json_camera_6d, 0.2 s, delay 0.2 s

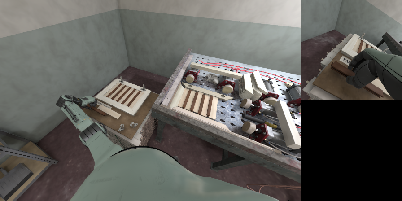R -527 54 893, -11 59 80, 47 -68 57, 19, tips 20 37 148, 31 75 150, 8 75 150, -13 50 70. Base. Head -15 50. Camera 1479, 0 -64 -77
{"arm": {"position": [-0.527, 0.054, 0.893], "rotation": [-0.877, -0.436, 0.202, 0.468, -0.678, 0.567], "gripper": 0.019, "thumb": [0.020, 0.037, 0.148], "index": [0.031, 0.075, 0.150], "middle": [0.008, 0.075, 0.150], "ring": [-0.013, 0.050, 0.070]}, "base": [0.000, 0.000, 0.000], "head": [-0.262, 0.874]}

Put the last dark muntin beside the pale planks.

{"arm": {"position": [-0.461, -0.015, 0.885], "rotation": [-0.827, -0.498, 0.261, 0.554, -0.640, 0.533], "gripper": 0.004, "thumb": [0.021, 0.053, 0.144], "index": [0.030, 0.066, 0.147], "middle": [0.007, 0.066, 0.147], "ring": [-0.013, 0.051, 0.067]}, "base": [0.000, 0.000, 0.000], "head": [-0.263, 0.874]}
